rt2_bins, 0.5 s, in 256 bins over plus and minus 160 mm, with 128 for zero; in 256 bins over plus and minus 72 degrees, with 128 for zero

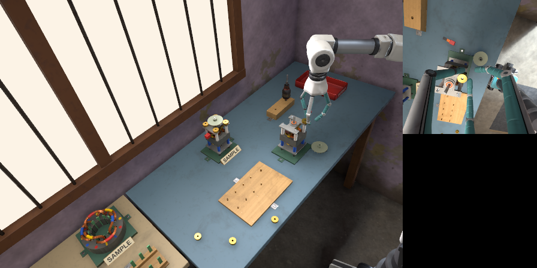R 505 -263 172, 0 0 -100, -96 27 0, 28, tips 0 -20 199, 18 10 200, -18 10 199. Base. Camera 81 603 1004, 59 -43 -68, -69 -71 -15

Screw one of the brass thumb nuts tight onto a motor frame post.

0 147 134 128 128 128 128 215 128 128 128 128 128 128 128 128 128 128 128 128
